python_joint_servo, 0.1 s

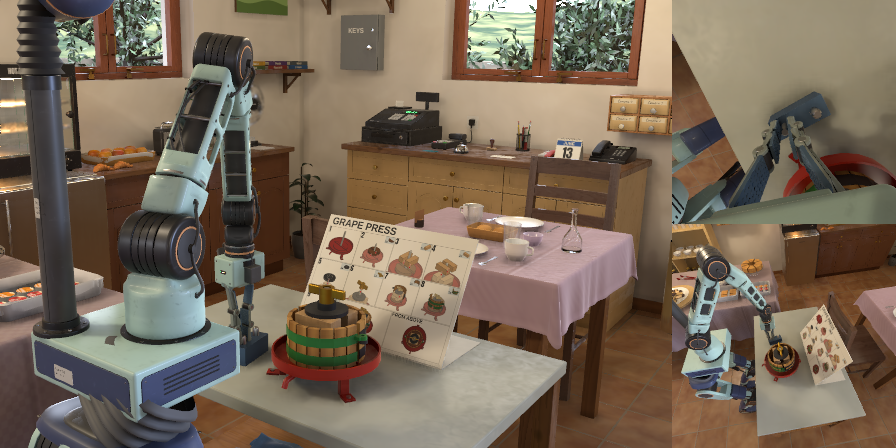R joints -12 30 13 130 -17 22 -47, 363 150 66, 0 0 -100, 100 -6 0, 13. Torso joints 328. Base. Camera -727 -914 674, 78 58 -23, 60 -80 1
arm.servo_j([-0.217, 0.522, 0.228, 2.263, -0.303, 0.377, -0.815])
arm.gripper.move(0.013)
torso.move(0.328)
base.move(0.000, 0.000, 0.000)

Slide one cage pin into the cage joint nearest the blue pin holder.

arm.servo_j([-0.198, 0.488, 0.250, 2.265, -0.288, 0.411, -0.830])
arm.gripper.move(0.000)
